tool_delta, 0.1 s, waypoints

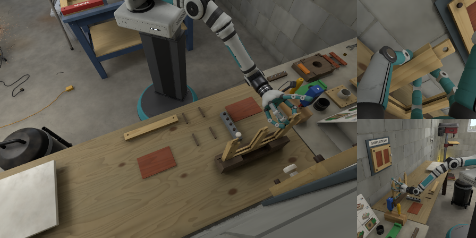R 403 689 375, 37 1 -93, -93 1 -37, 41, tips 0 -24 148, 111 -36 129, 17 26 148, -17 26 148, -112 -37 129. Base. Camera 906, -6 86 50, 100 7 0

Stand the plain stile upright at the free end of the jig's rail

R492500500500500501486t500517491i501500499m495487495r505486495l500500500 B500500500
